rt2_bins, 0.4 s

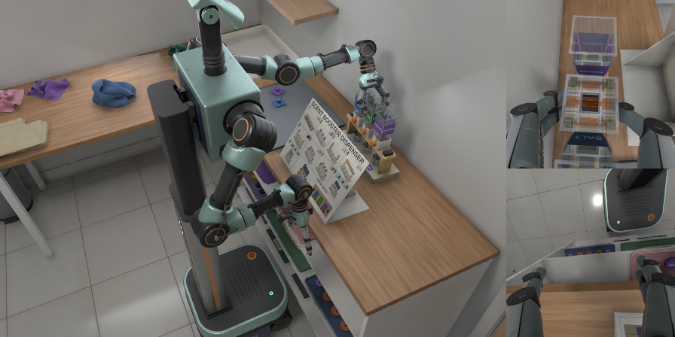R 206 -280 40, 0 -11 -99, 9 99 -11, 126, tips 0 -75 146, 12 74 147, -12 74 147. L 674 3 251, -2 -50 -86, -100 7 -2, 54, tips 0 36 145, 12 -35 147, -12 -35 147. Base. Camera -251 -1088 1315, 24 66 -71, 92 -40 -6

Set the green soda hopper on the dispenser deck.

0 128 128 128 128 128 128 0 128 128 128 128 128 128 128 128 128 128 128 128 128 128 128 126 128 133 128 128 125 128 128 125 128 128 128 128
